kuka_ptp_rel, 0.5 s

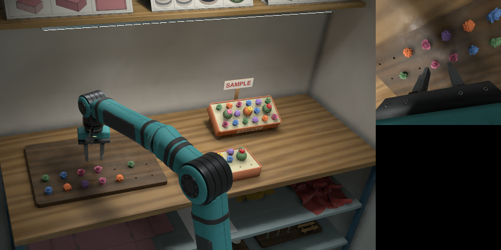R joints -29 13 86 0 81 29, 693 354 103, 0 -1 -100, -1 100 -1, 43. Base. Camera -756 440 1190, 81 -24 -54, -22 -97 10

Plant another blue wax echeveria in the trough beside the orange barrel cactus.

PTP_REL {A1 -5.93, A2 4.46, A3 -3.99, A4 0.02, A5 -0.50, A6 5.93}
